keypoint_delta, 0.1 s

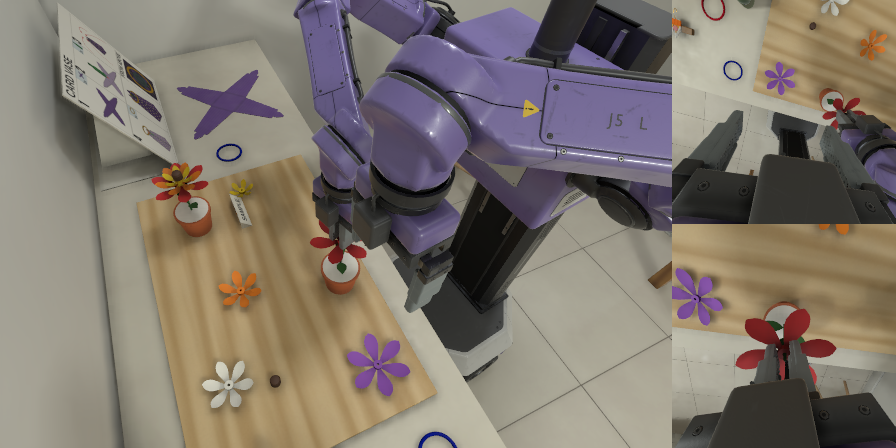R 19 572 407, 0 100 0, -69 0 73, 15. L 66 383 236, 0 100 0, -51 0 86, 94. Camera 1498, 1 80 60, 100 -2 0

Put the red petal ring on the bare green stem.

R500507500497500503503500497 L500500500500500500500500500
